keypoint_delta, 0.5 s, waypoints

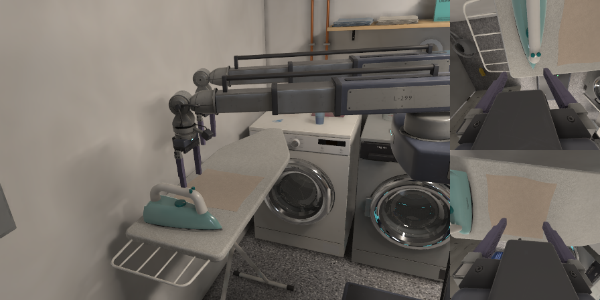R -106 508 1327, 0 100 0, 43 0 90, 80. L -145 508 996, 0 100 0, 44 0 90, 80. Camera 1596, -3 39 92, 100 8 0

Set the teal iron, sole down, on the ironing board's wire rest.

R500500500500500500500500500 L451500566501500500499499501
